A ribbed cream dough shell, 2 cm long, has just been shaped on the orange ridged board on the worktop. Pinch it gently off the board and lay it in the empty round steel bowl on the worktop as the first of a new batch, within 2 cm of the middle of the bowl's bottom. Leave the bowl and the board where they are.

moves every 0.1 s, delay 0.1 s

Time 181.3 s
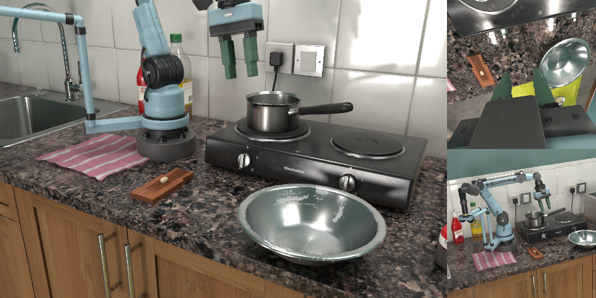C521 R506543452513598484582480447038

R479512498501517494500
R479512499502517494500
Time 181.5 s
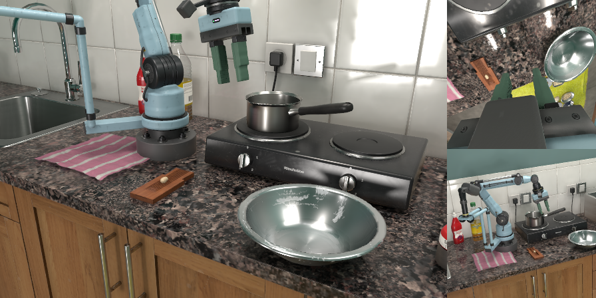C521 R501545452516597482574477437038

R480513498502518493500
R480513498502518493500
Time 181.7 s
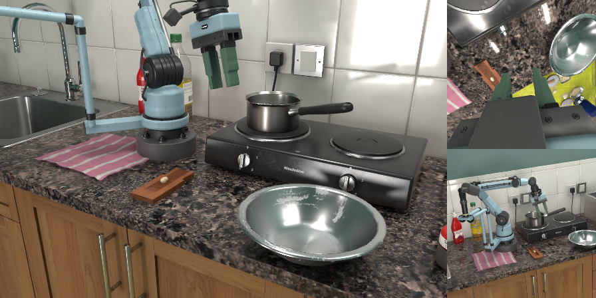C521 R497548451518597482564474428038

R480514498503517494500
R480514499503517494500
